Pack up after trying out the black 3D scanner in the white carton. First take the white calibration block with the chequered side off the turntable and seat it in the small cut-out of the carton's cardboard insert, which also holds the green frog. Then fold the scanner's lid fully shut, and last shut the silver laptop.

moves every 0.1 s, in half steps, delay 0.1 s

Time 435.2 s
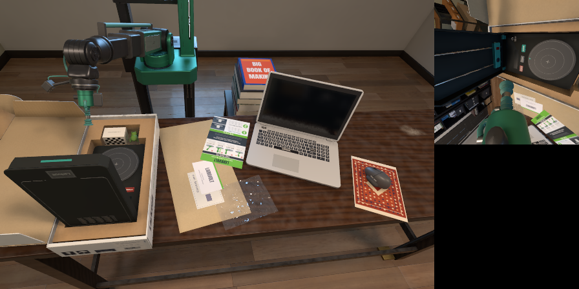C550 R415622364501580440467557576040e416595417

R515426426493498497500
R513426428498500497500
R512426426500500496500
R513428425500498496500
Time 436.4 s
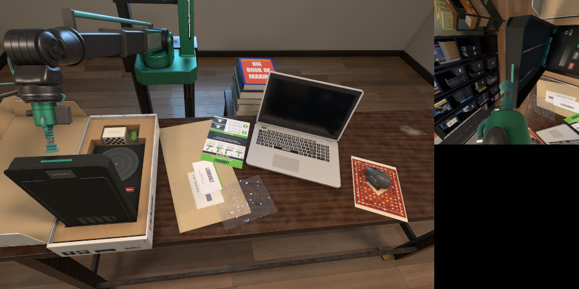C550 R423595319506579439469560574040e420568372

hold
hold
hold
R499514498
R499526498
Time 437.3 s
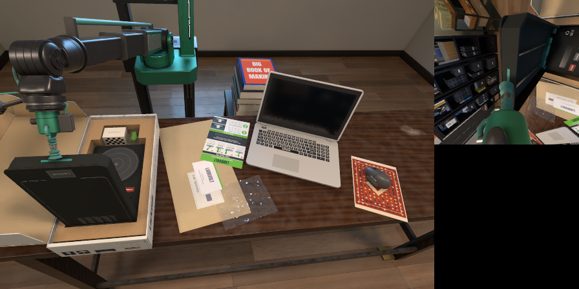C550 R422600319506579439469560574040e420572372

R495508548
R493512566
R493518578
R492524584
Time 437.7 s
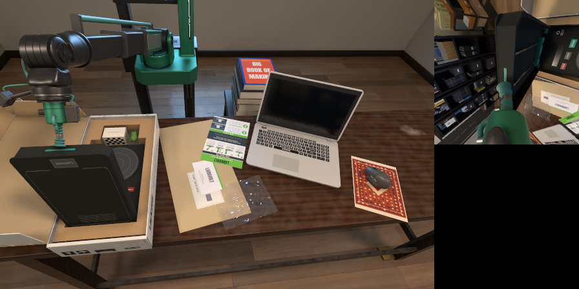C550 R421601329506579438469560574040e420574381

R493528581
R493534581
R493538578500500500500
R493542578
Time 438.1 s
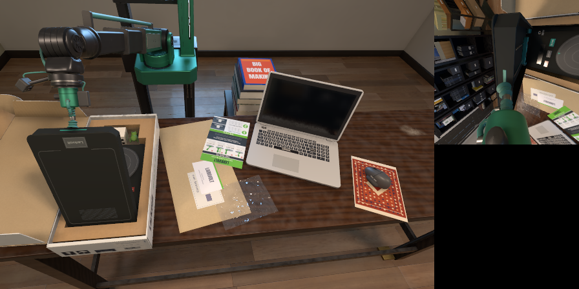C550 R420607347506579438469560574040e418580399

R492548576
R492550572497500499500
R492554569
R493558566
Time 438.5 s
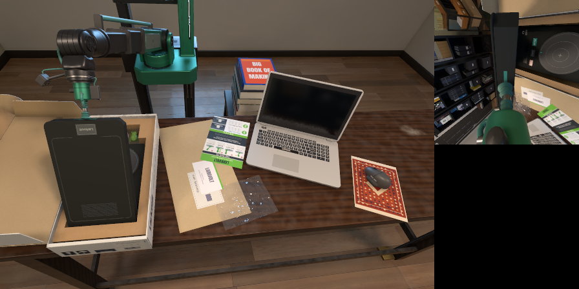C550 R418616364506578437469561573040e417589416

R496560564
R497562562
R495564555497500499500
R494570554
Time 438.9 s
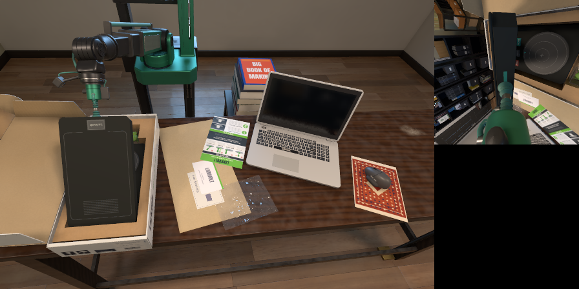C550 R417628378506577437469561573040e416601431

R495568548
R495570541498500501500
R495570537
R496566531
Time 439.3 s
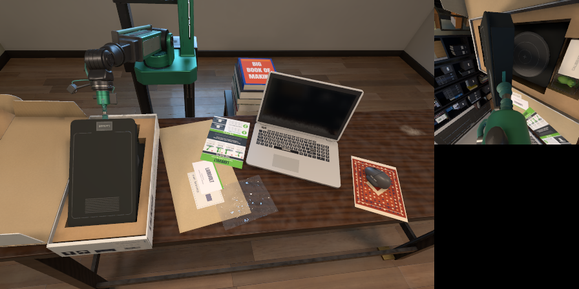C550 R416641388507576436469563571040e415615443

R498566527499500498500
R500564522497500499500
R499560517
R499558513
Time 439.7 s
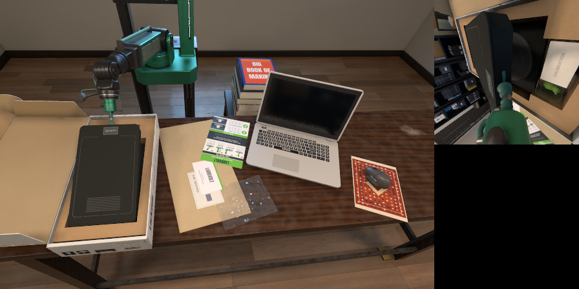C550 R415657396507575434469564570040e415627451

R498554508500500500500
R499550506
R499542503500500500500
R501530502
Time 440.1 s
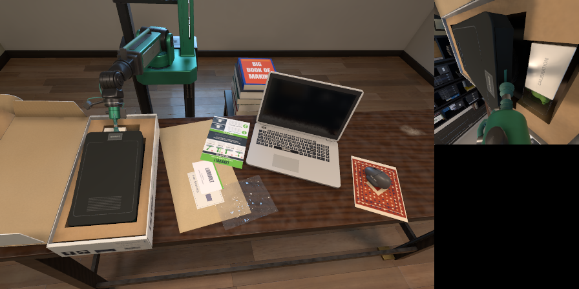C550 R414668399507575434469564570040e414638455

R498510508
R497490514
R499488510
R500494504
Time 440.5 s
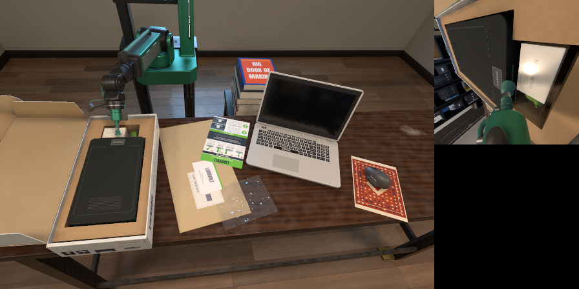C550 R414672401507575434469565570040e414640457

hold
hold
R515486497
R533470496500498500500
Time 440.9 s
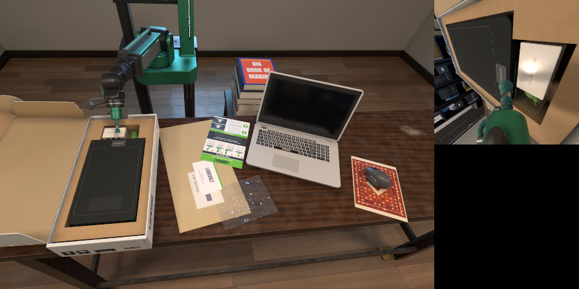C550 R414671402507575434469565570040e414639458

R553454497502494499500
R571444500504494500500
R584446501506494501500
R591450501506492501500
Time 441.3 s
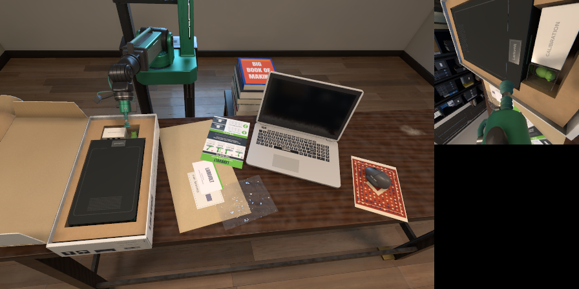C550 R425662401509576435467563570040e422631457

R594454502506492501500
R595456503504492502500
R598460504504492502500
R601462506506492501500
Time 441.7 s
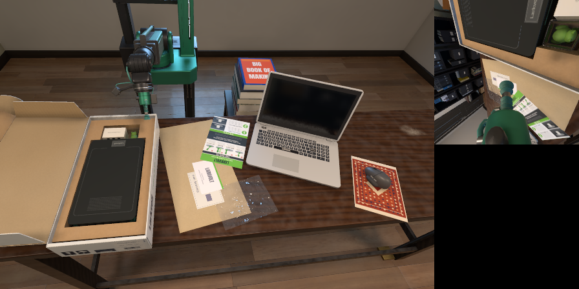C550 R448651402511579439461560570040e438622455

R598466508503490498500
R599468510501490497500
R600468512501490494500
R599470513500488493500
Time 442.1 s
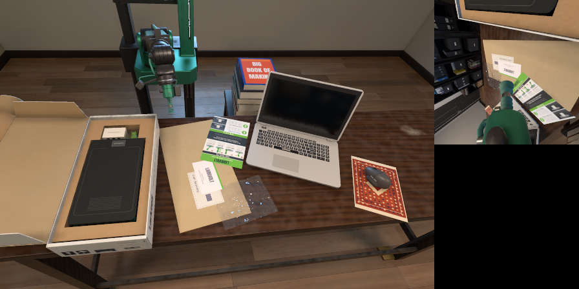C550 R470643404515580442457558569040e455614454

R600472514500488493500
R599474517503490493500
R600474519503490493500
R603476520503488493500
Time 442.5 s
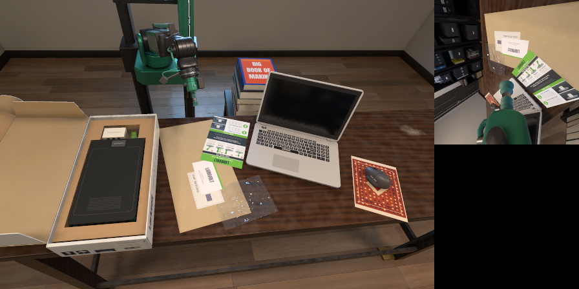C550 R493637408524580444455560566040e470609455

R601478521501488494500
R602480522501490494500
R600482526503490493500
R598482527503490493500
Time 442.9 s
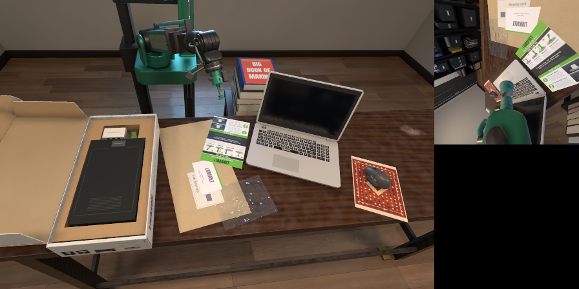C550 R515632413531579447452561563040e486604457

R599484529503490493500
R600484531503490493500
R599486532503492493500
R601488535503492493500
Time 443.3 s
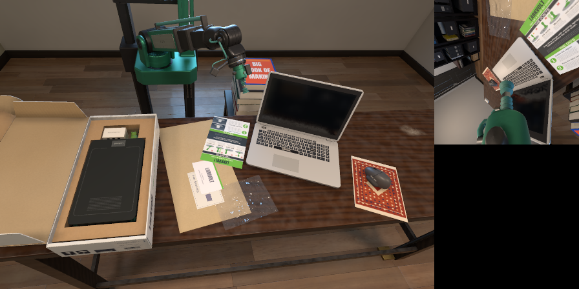C550 R537629419538579452450562561040e502601460

R598490537504490495500
R596492538504490495500
R597492540502492496500
R596494543502494499500
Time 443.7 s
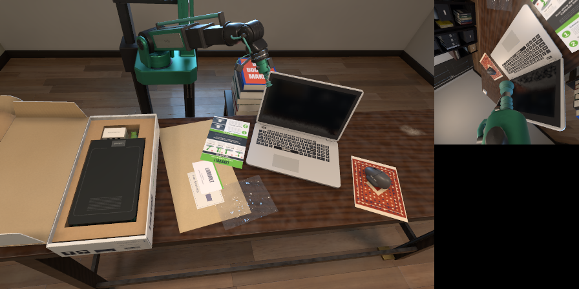C550 R559627428544578456449562559040e519599464

R596496543500496500500
R595498544497496502500
R592498548494496506500
R591498549494498506500
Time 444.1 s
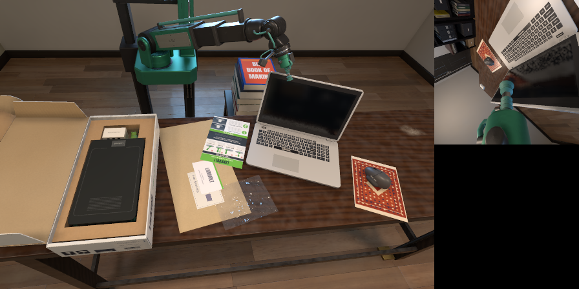C550 R580626438544578456446562557040e538597471

R592500550493500504500
R593502552492500505500
R587504551493498504500
R575504547497498502500
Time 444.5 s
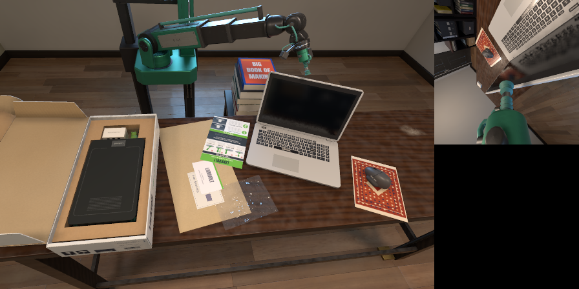C550 R600626449541578452443562553040e558597482

R557502537498498501500
R537500524498498501500
R516500511
hold
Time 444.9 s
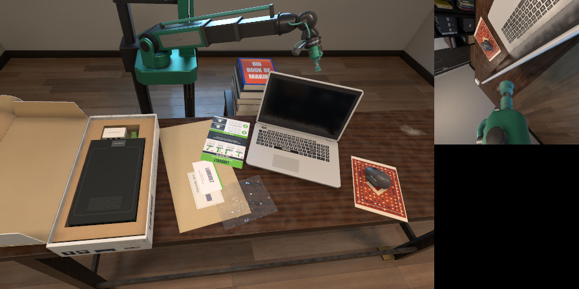C550 R611626456540577451441563551040e570598489

hold
R500520500
R500542500
R500558500
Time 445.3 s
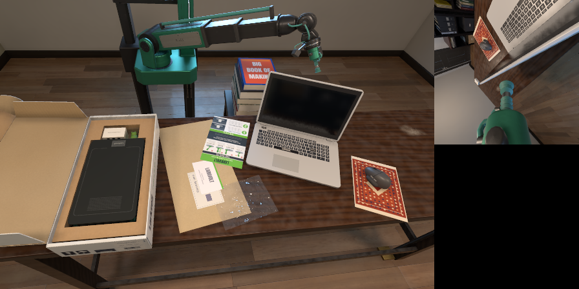C550 R612630456541577452441563551040e571599489

R498562497
R492540477500502500500
R486508456500504500500
R481492441500506500500
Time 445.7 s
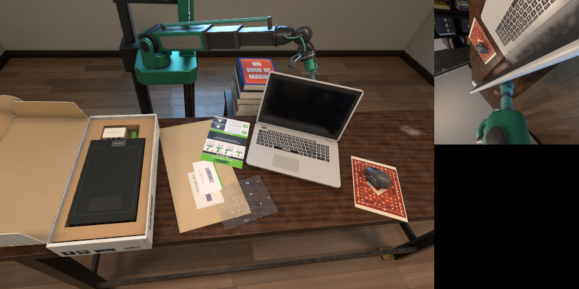C550 R611639453540577451442563552040e570609488

R479486430500510500500
R478490417499512498500
R474496405499512498500
R471504400498512501500
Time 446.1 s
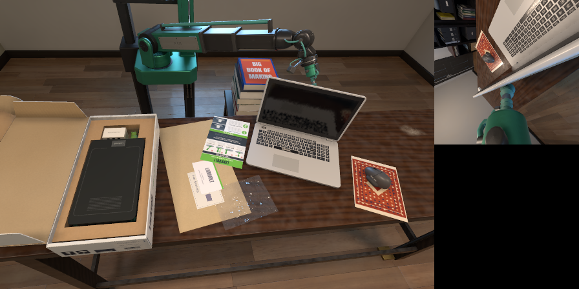C550 R606637438537577448446564555040e568607477

R473516403498514501500
R474528407500514500500
R472536409499512498500
R473544413499510498500
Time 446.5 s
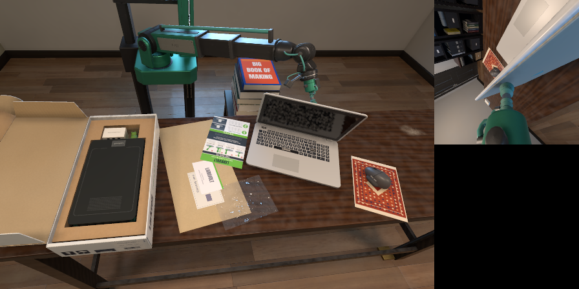C550 R600641417532577444452564560040e566610460

R477554420500510500500
R479560426498510501500
R479570430497510499500
R482576438499508498500
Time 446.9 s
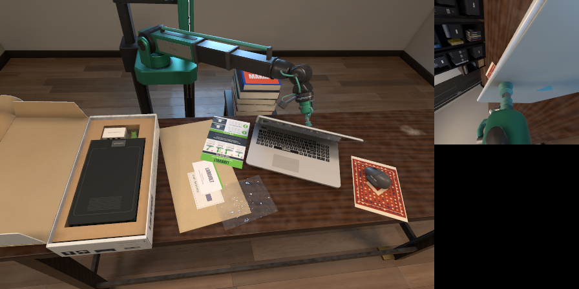C550 R595654399528576441456564563040e563620445

R483582444500506500500
R487582454500506500500
R487584458
R491580468497504499500
